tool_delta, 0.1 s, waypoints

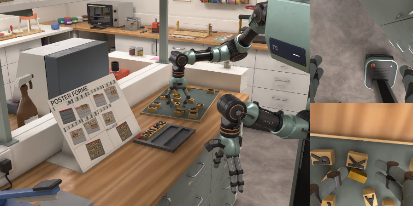R 116 694 1796, 0 100 1, -97 0 23, 46, tips 0 -32 146, 12 31 147, -12 31 147. L 229 653 1053, 0 100 0, -29 0 96, 126, tips 0 75 145, 12 -74 147, -12 -74 147. Base. Camera 760, 0 36 93, 100 0 0

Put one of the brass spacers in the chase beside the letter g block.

R479493499500501525499t500500500i500500500m500500500 L500500500500500500500 B500500500
